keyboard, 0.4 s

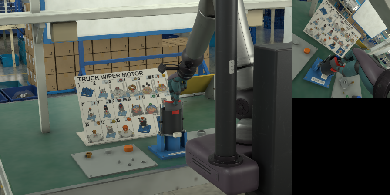R 93 457 1771, -2 99 16, -33 -15 93, 0, tips 17 37 124, 16 54 126, 6 45 62, -10 43 56, -22 42 51. Base. Camera 662, -1 24 97, 100 3 0

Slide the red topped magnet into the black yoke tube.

> d1 f9
